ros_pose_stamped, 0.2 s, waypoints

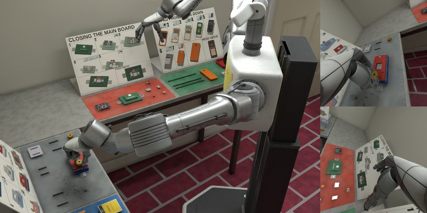R 483 -474 241, 0 0 -100, 100 0 0, 104, tips 9 -10 133, 25 112 135, 7 113 135, -11 113 131. L 680 234 49, 1 -1 -100, -92 39 -1, 9, tips 16 -33 133, 16 -69 135, 7 -49 67, -12 -47 61. Base. Camera 277 1295 1096, 7 -81 -58, -100 -9 1
right_pose: {position: {x: 0.4828, y: -0.4737, z: 0.2411}, orientation: {x: -0.707, y: -0.707, z: 0.000, w: 0.001}}
right_gripper: {position: 0.1037}
right_thumb: {thumb_x: 0.0088, thumb_y: -0.0100, thumb_z: 0.1331}
right_index: {index_x: 0.0249, index_y: 0.1123, index_z: 0.1349}
right_middle: {middle_x: 0.0065, middle_y: 0.1127, middle_z: 0.1353}
right_ring: {ring_x: -0.0114, ring_y: 0.1131, ring_z: 0.1313}
left_pose: {position: {x: 0.6797, y: 0.2339, z: 0.0493}, orientation: {x: -0.553, y: 0.833, z: -0.005, w: 0.002}}
left_gripper: {position: 0.0094}
left_thumb: {thumb_x: 0.0158, thumb_y: -0.0333, thumb_z: 0.1333}
left_index: {index_x: 0.0164, index_y: -0.0693, index_z: 0.1349}
left_middle: {middle_x: 0.0070, middle_y: -0.0487, middle_z: 0.0671}
left_ring: {ring_x: -0.0115, ring_y: -0.0467, ring_z: 0.0606}
base: {forward: 0.0000, left: 0.0000, turn_left: 0.000}

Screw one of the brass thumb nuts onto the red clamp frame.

right_pose: {position: {x: 0.4826, y: -0.4742, z: 0.2409}, orientation: {x: -0.707, y: -0.707, z: 0.001, w: 0.001}}
right_thumb: {thumb_x: 0.0088, thumb_y: -0.0099, thumb_z: 0.1331}
left_pose: {position: {x: 0.6800, y: 0.2325, z: 0.0503}, orientation: {x: -0.709, y: 0.705, z: -0.007, w: 0.003}}
left_gripper: {position: 0.0097}
left_thumb: {thumb_x: 0.0158, thumb_y: -0.0324, thumb_z: 0.1333}
left_index: {index_x: 0.0160, index_y: -0.0699, index_z: 0.1349}
left_middle: {middle_x: 0.0069, middle_y: -0.0487, middle_z: 0.0671}
left_ring: {ring_x: -0.0116, ring_y: -0.0467, ring_z: 0.0606}
base: {forward: -0.0001, left: 0.0000, turn_left: 0.001}
